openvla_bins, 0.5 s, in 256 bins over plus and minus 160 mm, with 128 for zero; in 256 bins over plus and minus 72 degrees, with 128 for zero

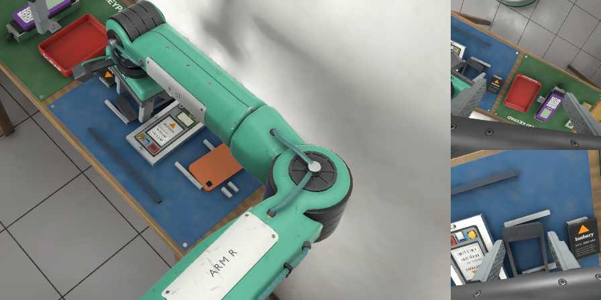R -168 -89 1071, -16 45 88, -61 -75 27, 61. L -327 -216 891, -6 49 87, -87 -44 19, 110. Camera 919, 6 -49 -87

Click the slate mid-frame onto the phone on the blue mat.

128 128 128 128 128 128 111 128 128 128 128 128 128 255
